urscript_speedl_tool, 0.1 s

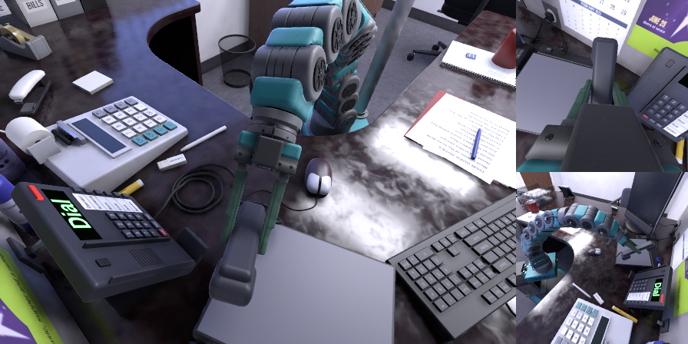R 2 346 161, -23 59 -78, -97 -9 22, 38. Camera 500, 5 78 62, 100 -6 0

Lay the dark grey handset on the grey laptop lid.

speedl(in_tool([-0.065, -0.136, 0.037, 0.49, -0.36, -0.28]), a=5)
rq_move(142)
